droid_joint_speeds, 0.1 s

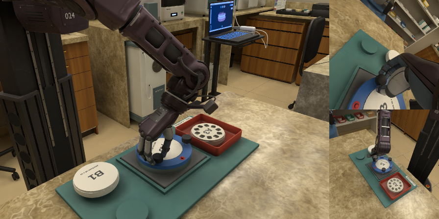R joints 91 20 -139 66 105 -82 165, 498 -241 64, -1 1 -100, -57 -82 0, 19, tips 9 22 104, 20 55 106, 4 53 105, -8 36 47, -19 35 43. Torso joints 778. Base. Camera 699 -678 427, -34 82 -45, 92 39 0

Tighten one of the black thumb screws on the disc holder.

[0.01, 0.00, -0.01, 0.03, 0.01, 0.00, 0.02, 0.59, 0.011, -0.028, 0.001, 0.001, 0.024, 0.000, 0.007, 0.043, 0.001, 0.008, -0.005, 0.018, 0.000, 0.000, 0.000, 0.000, 0.000, 0.000, 0.00]
